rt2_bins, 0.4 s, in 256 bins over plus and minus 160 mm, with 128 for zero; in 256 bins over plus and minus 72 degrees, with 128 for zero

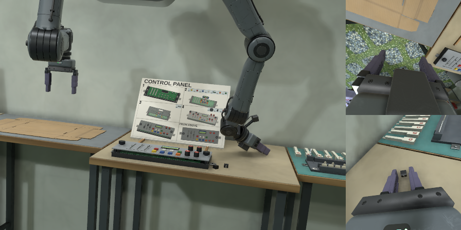R 373 -544 19, 36 -79 -50, -91 -42 0, 31. L 253 300 215, 0 0 -100, 0 -100 0, 94. Base. Camera -1247 -235 401, 99 5 -16, 7 -99 8

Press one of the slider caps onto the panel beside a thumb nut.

0 128 128 128 128 128 128 255 128 128 128 128 128 128 0 128 128 128
